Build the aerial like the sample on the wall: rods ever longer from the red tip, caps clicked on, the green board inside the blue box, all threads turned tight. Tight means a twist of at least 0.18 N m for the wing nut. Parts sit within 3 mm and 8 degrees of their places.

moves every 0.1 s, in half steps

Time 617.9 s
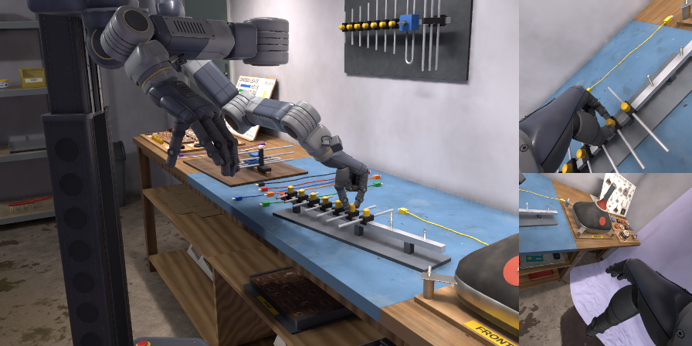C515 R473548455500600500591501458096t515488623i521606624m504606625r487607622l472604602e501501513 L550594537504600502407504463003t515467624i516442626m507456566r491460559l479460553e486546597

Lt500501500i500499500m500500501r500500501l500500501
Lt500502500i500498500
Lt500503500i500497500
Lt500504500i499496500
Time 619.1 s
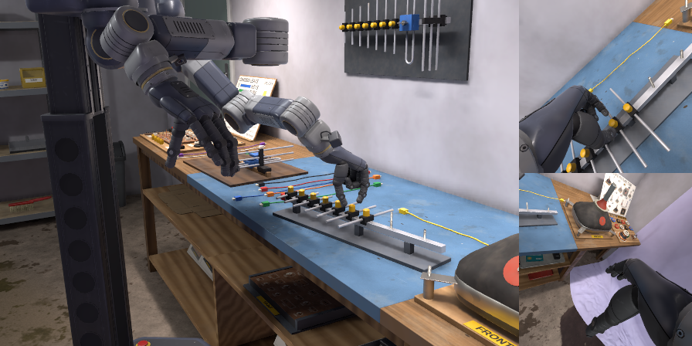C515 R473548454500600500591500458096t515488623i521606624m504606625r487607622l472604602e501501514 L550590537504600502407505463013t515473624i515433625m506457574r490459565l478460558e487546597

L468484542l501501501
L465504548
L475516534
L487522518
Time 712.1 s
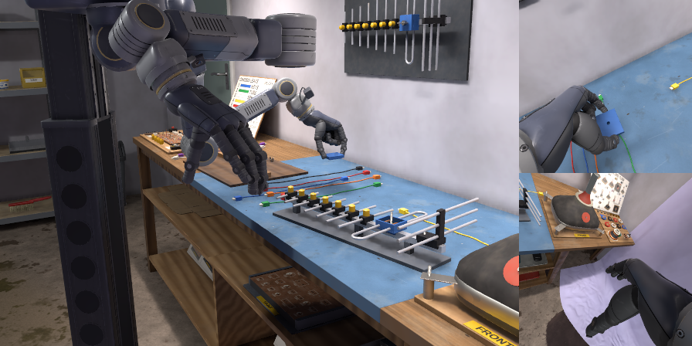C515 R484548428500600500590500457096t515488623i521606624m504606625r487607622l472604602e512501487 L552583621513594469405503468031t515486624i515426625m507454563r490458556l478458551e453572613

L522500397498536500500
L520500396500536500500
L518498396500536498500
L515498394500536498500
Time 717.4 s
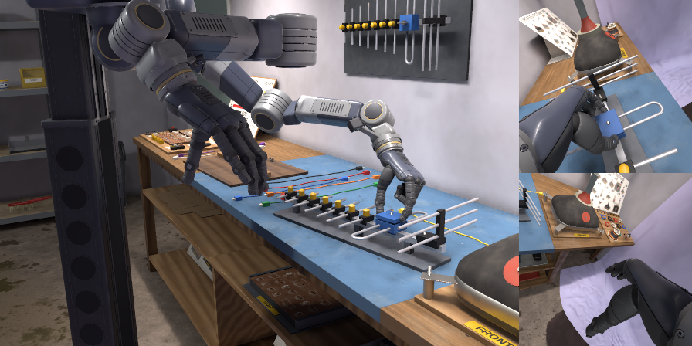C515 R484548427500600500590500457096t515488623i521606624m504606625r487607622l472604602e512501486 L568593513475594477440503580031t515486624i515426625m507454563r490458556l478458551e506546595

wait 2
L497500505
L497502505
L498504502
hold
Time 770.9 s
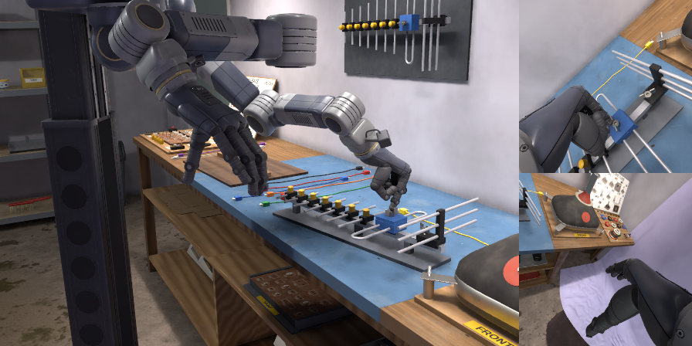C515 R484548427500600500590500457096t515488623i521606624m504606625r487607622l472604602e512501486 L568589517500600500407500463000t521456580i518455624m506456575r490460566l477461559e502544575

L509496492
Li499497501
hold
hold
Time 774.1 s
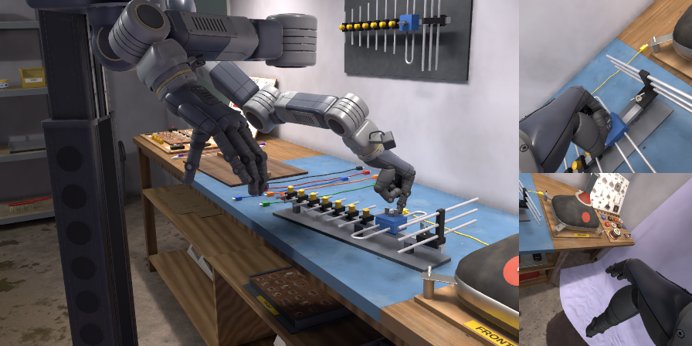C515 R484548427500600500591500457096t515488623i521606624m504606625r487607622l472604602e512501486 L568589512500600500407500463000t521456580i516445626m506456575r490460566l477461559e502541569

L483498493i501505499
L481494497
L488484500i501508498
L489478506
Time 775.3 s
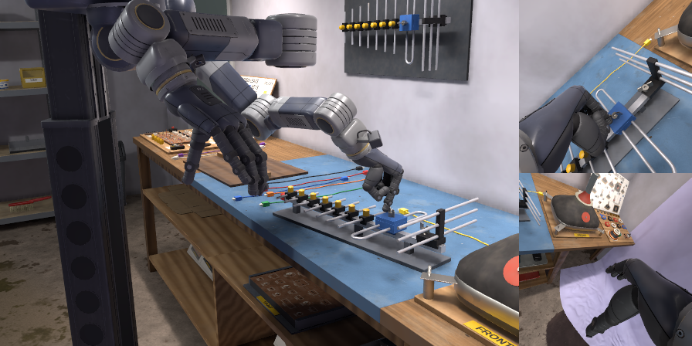C515 R484548427500600500590500457096t515488623i521606624m504606625r487607622l472604602e512501486 L564590517500600500407500463000t521456580i518453624m506456575r490460566l477461559e500547575

L510498511
L513498508i499498501
L515498506
L516498501
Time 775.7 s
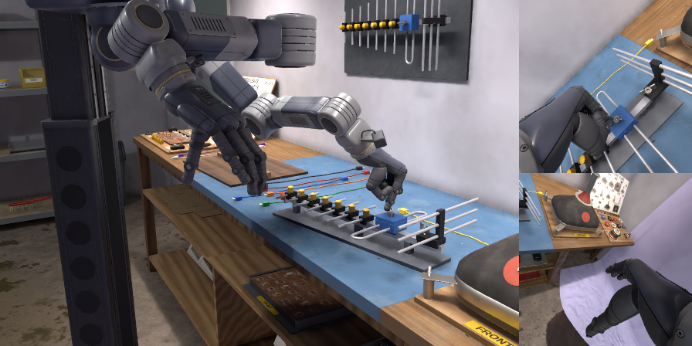C515 R484548427500600500590500457096t515488623i521606624m504606625r487607622l472604602e512501486 L566590517500600500407500463000t521457580i518457623m506456575r490460566l477461559e500546575

L516496499i499495502
L515496495
L517498491i499493502
L515496490i498491503
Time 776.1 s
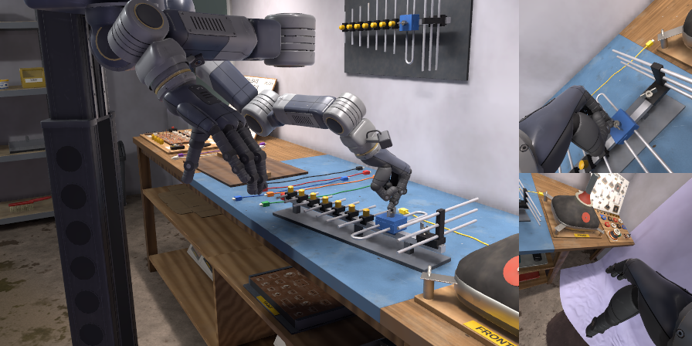C515 R484548428500600500591500458096t515488623i521606624m504606625r487607622l472604602e512501487 L568590517499600501407500463000t521456580i519461621m506456575r490460566l477461559e501544574

L511496490i497487505
Li497485506
Li497484505
Li497485504
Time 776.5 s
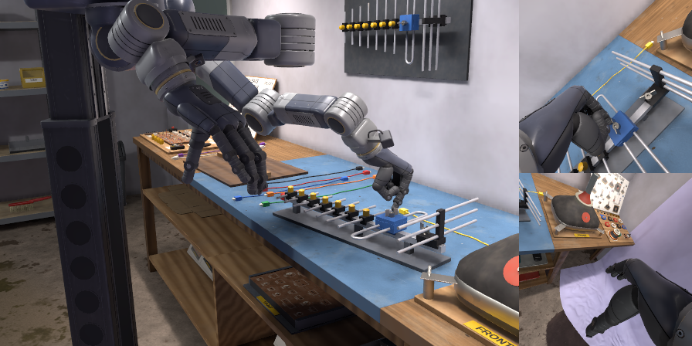C515 R484548428500600500590500457096t515488623i521606624m504606625r487607622l472604602e512501487 L569590517500600500407500463000t521456580i517453624m506456575r490460566l477461559e501544573

Li498489503
hold
L492498503i500504499
L488496512i502511497e502504514
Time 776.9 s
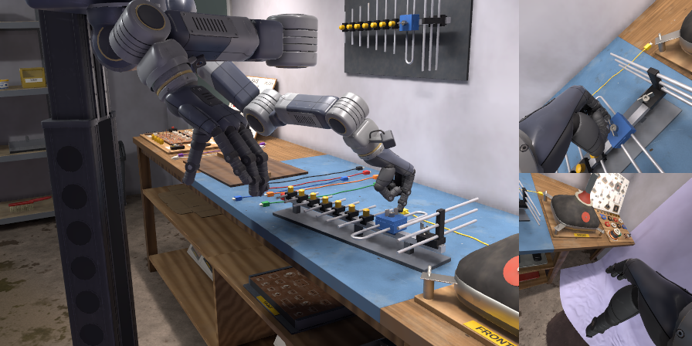C515 R484548427500600501590501457096t515488623i521606624m504606625r487607622l472604602e512501486 L569590516500600500407500463000t521456580i516444627m506456575r490460566l477461559e502544573

L486494512i501509498
L487492506i501507498
L490484502
L494478503
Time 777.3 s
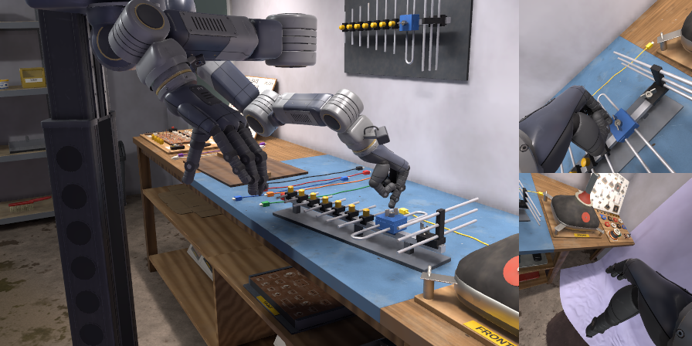C515 R484548427500600500590500457096t515488623i521606624m504606625r487607622l472604602e512501486 L567587517500600500407500463000t521456580i517453624m506456575r490460566l477461559e502545575

L494478503
L490482504
L490490502
L494496501
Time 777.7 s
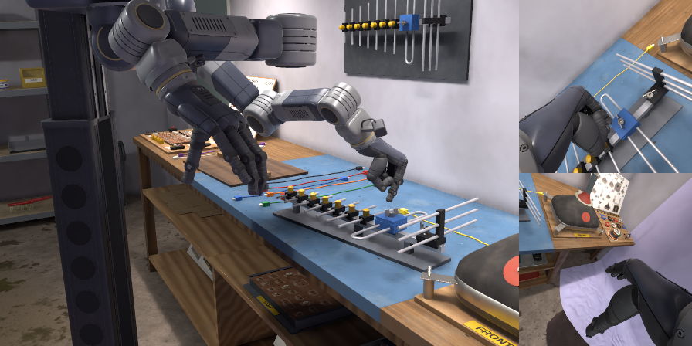C515 R484548427500600500590500457096t515488623i521606624m504606625r487607622l472604602e512501486 L566584517500600500407500463000t521456580i517453624m506456575r490460566l477461559e502545576

hold
L498498502
L498498502
L505492495498504498500
L515482481493510497500
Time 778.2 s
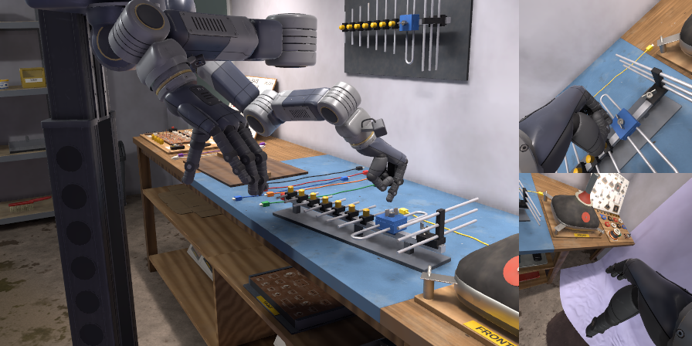C515 R484548427500600500590500457096t515488623i521606624m504606625r487607622l472604602e512501486 L566584516500600499407500464000t521456580i517453624m506456575r490460566l477461559e502544575

L527480467487516496500
L537490455481522495500
L543500451479526495500
L543510451479526495500
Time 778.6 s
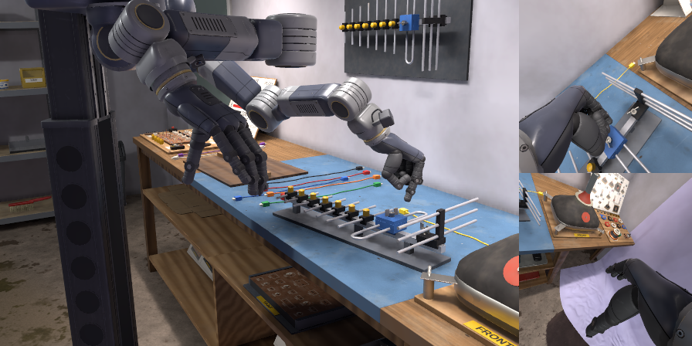C515 R484548427500600500590500457096t515488623i521606624m504606625r487607622l472604602e512501486 L574582507502599488402500479000t521456580i517453624m506456575r490460566l477461559e504541574

L533524464483520497500
L517536481491510497500
L503532493496504499500
L498514500
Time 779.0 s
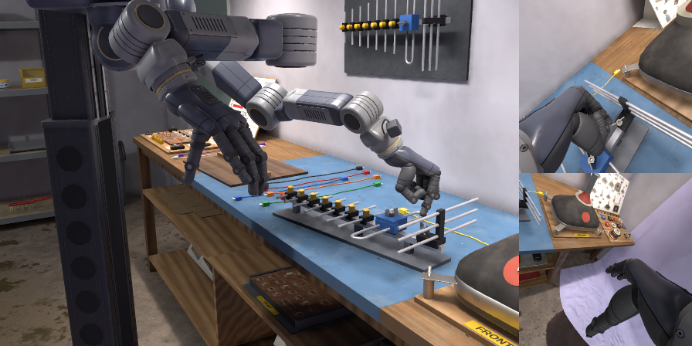C515 R484548427500600500590500457096t515488623i521606624m504606625r487607622l472604602e512501486 L579588501502598480401500489000t521456580i517453624m506456575r490460566l477461559e503540572

hold
hold
L513502490
L523508480
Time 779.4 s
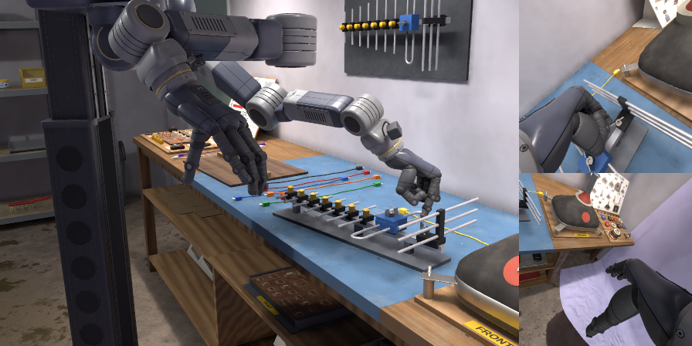C515 R484548428500600500590500457096t515488623i521606624m504606625r487607622l472604602e512501486 L580589500502598480401500489000t521456580i517453624m506456575r490460566l477461559e504539570

L514514486
L501520496
L495514497
L494502491
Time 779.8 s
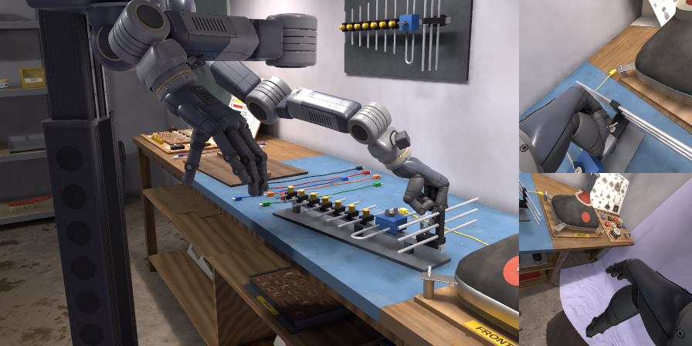C515 R484548427500600500590500457096t515488623i521606624m504606625r487607622l472604602e512501486 L582593497502598480401499489000t521456580i517453624m506456575r490460566l477461559e503535565

L490498487
L486498490
L483498495i500499500
L479498497i500499500
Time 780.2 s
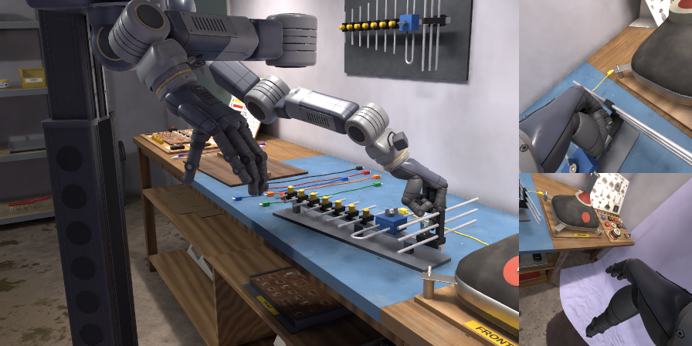C515 R484548427500600500591500457096t515488623i521606624m504606625r487607622l472604602e512501486 L581593495502598480401500488000t521456580i517449625m506456575r490460566l477461559e503535564

L478498502i500500501
L479500505i501504499
L482500513
L484500517i501507498
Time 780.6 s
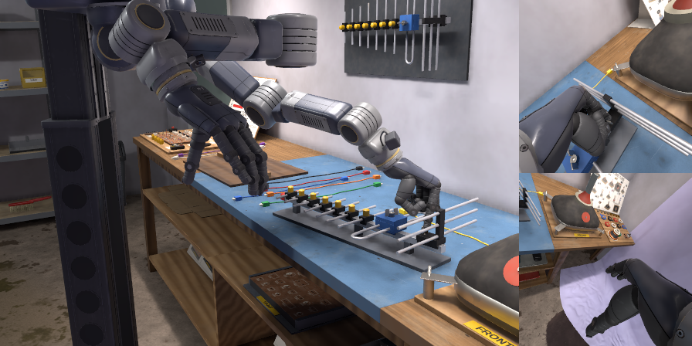C515 R484548427500600500590501457096t515488623i521606624m504606625r487607622l472604602e512501486 L577592495503598479401500489000t521456580i517445627m506456575r490460566l477461559e502539567

L488490516i500508498
L495480519i500509497
L508482527i501510497
L520496535i501507498
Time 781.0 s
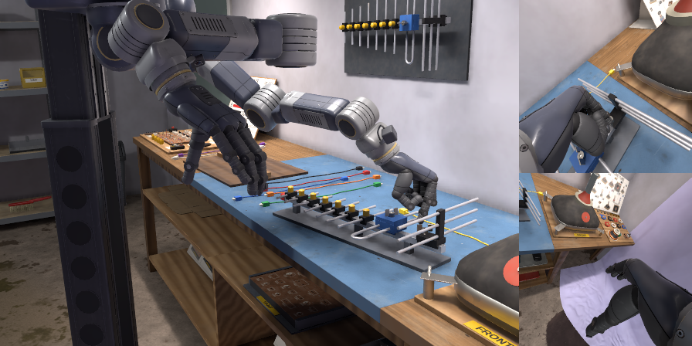C515 R484548428500600500590500457096t515488623i521606624m504606625r487607622l472604602e512501486 L577590498502598479401500489000t521456580i518454624m506456575r490460566l477461559e502540570

L516510524i500501500
L508520509i499496501
L506514499i500498501
L509502494i500498501
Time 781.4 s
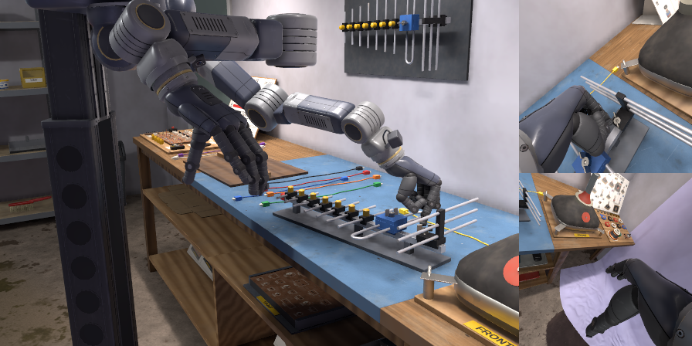C515 R484548427500600500591501457096t515488623i521606624m504606625r487607622l472604602e512501486 L580593501502598480401499489000t521456580i518455624m506456575r490460566l477461559e503540570

L511498490
L509498491i499498501
L504496487
L499496482i499497501
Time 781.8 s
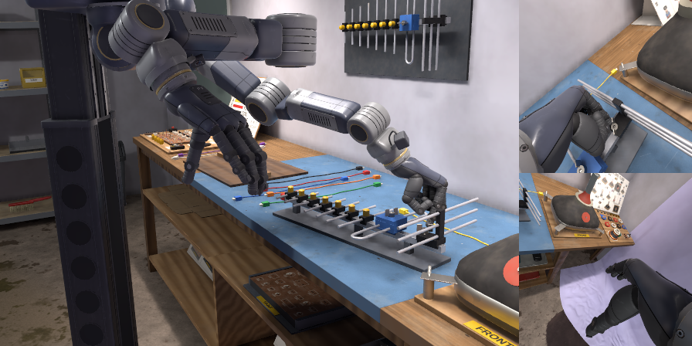C515 R484548428500600500591500457096t515488623i521606624m504606625r487607622l472604602e512501486 L583593498502598480401499488000t521456580i517453624m506456575r490460566l477461559e503536566

L491496481
L485496482
L482498489
L479498493
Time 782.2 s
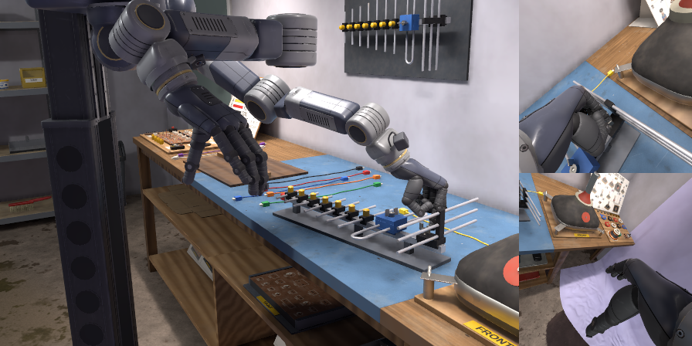C515 R484548427500600500591501457096t515488623i521606624m504606625r487607622l472604602e512501486 L581593495502598480401500488000t521456580i517449626m506456575r490460566l477461559e503535564

L478498500i501504499
L479498505
L480500513
L482498517i501506498e504516526
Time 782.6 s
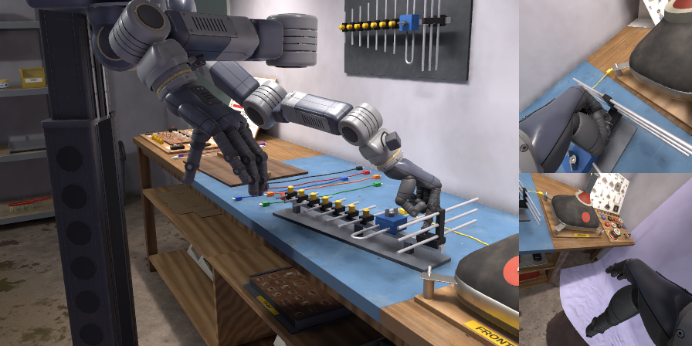C515 R484548427500600500590501457096t515488623i521606624m504606625r487607622l472604602e512501486 L578593495502598479401500489000t521456580i517447626m506456575r490460566l477461559e502539567

L486488516
L495478519
L508482527i500507498
L520496535i500507498
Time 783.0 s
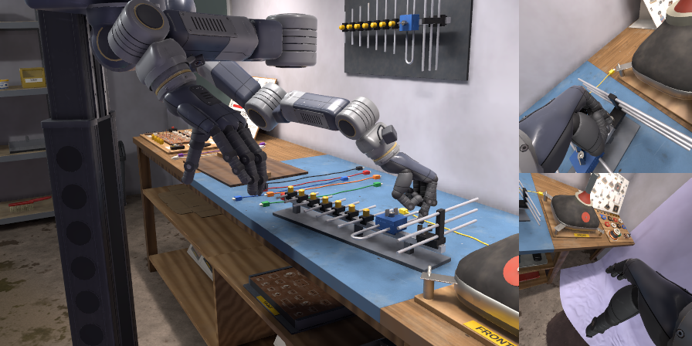C515 R484548428500600500590500457096t515488623i521606624m504606625r487607622l472604602e512501486 L577590498502598480401500489000t521456580i518453624m506456575r490460566l477461559e503540571

L516512524i500501500
L506520509i500498501
L504514497i500498501
L509504494i499498501
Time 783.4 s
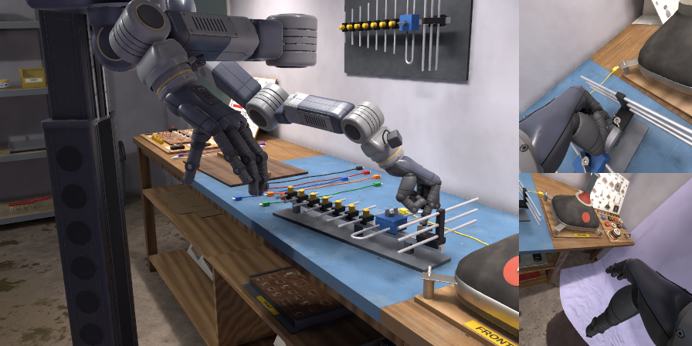C515 R484548427500600500591501457096t515488623i521606624m504606625r487607622l472604602e512501486 L580593501502598480401499489000t521456580i518453624m506456575r490460566l477461559e503540571

L513498492
L508496489
L504496485
L499496482i500499500
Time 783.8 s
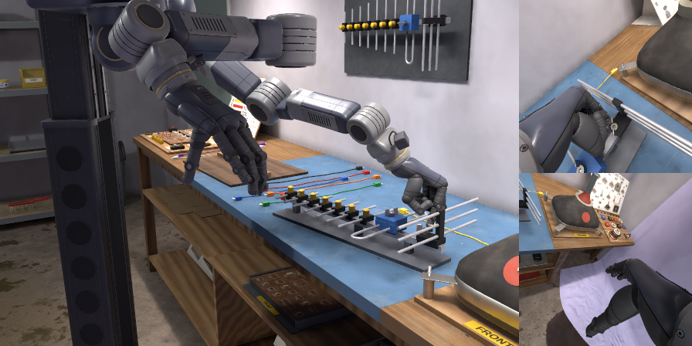C515 R484548428500600500591500457096t515488623i521606624m504606625r487607622l472604602e512501486 L582593498502598480401499488000t521456580i517453624m506456575r490460566l477461559e504536566

L491496481
L485496482i500499500
L482496489i500498501
L479498495i500497501
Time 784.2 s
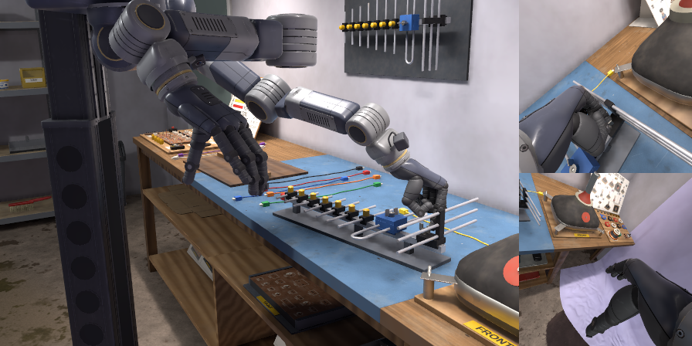C515 R484548427500600500591501457096t515488623i521606624m504606625r487607622l472604602e512501486 L581593495502598480401500488000t521456580i517448626m506456575r490460566l477461559e503535564

L478498502i501505499
L479500505i501509497
L480500513i500507498
L484496517
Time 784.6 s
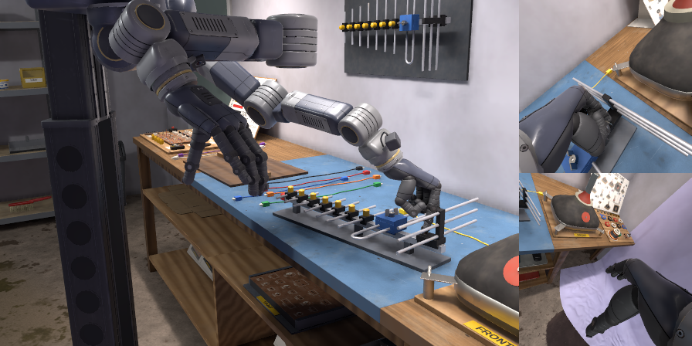C515 R484548427500600501590501457096t515488623i521606624m504606625r487607622l472604602e512501486 L577593494502598479401500489000t521456580i517446626m506456575r490460566l477461559e502539567

L489488518
L495478521i501509497
L509480531i501510497
L520496537i501508497
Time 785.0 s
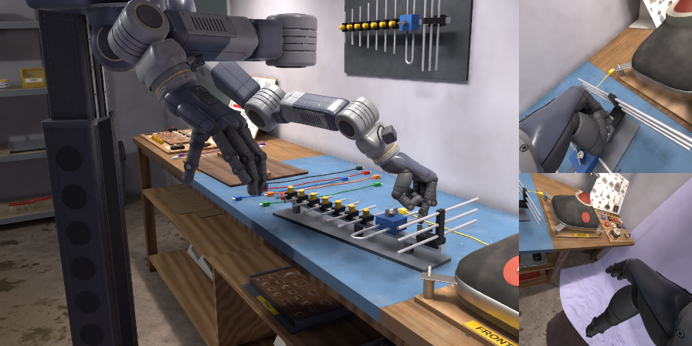C515 R484548428500600500591500457096t515488623i521606624m504606625r487607622l472604602e512501486 L577590498502598479401500489000t521456580i517454624m506456575r490460566l477461559e503540570

L516512524i500501500
L505522507i499496501
L498514500
hold
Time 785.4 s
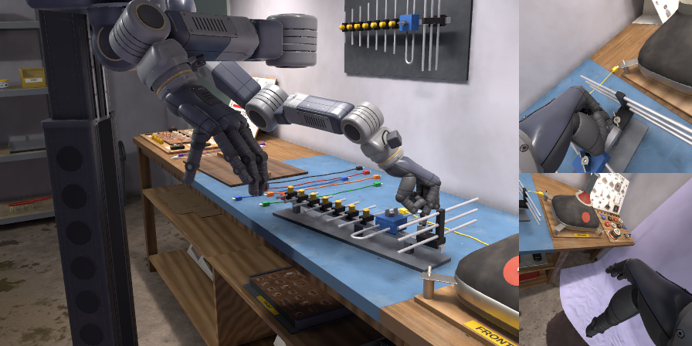C515 R484548427500600500591501457096t515488623i521606624m504606625r487607622l472604602e512501486 L580593501502598480401499489000t521456580i518455624m506456575r490460566l477461559e503541571

Li500498501
Li500498501
L500498502
L506498499
